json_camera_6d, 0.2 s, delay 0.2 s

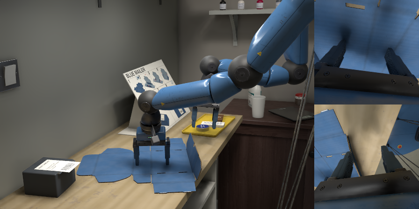R 176 75 1516, -7 97 24, 100 7 0, 66. L -16 192 1377, 3 90 44, -100 3 2, 92. Base. Camera 541, -3 -97 -25
{"right": {"position": [0.176, 0.075, 1.516], "rotation": [0.017, -0.242, 0.970, 0.997, 0.074, 0.000], "gripper": 0.066}, "left": {"position": [-0.016, 0.192, 1.377], "rotation": [-0.011, 0.440, -0.898, -0.999, 0.026, 0.025], "gripper": 0.092}, "base": [0.000, 0.000, 0.000]}

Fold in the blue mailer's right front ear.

{"right": {"position": [0.196, 0.125, 1.548], "rotation": [0.017, -0.248, 0.969, 0.998, 0.065, -0.001], "gripper": 0.066}, "left": {"position": [-0.011, 0.210, 1.380], "rotation": [-0.019, 0.441, -0.897, -0.999, 0.023, 0.033], "gripper": 0.094}, "base": [0.000, 0.000, 0.000]}
